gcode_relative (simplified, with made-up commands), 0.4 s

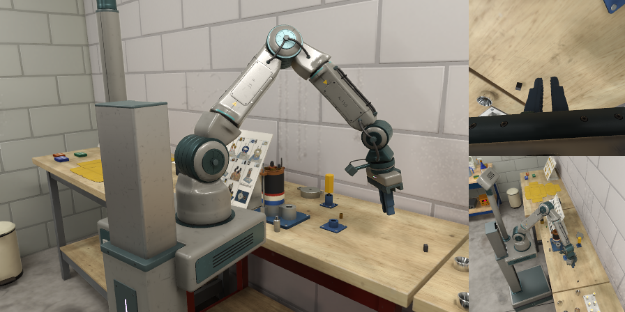R 424 -374 100, 15 -15 -98, 70 72 0, 11. Base. Camera -626 -652 500, 76 61 -22, 62 -79 -3

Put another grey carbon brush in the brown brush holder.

G91 G1 X-0.6 Y-67.4 Z-29.2 A0.8 B1.2 C-15.3 S10.8
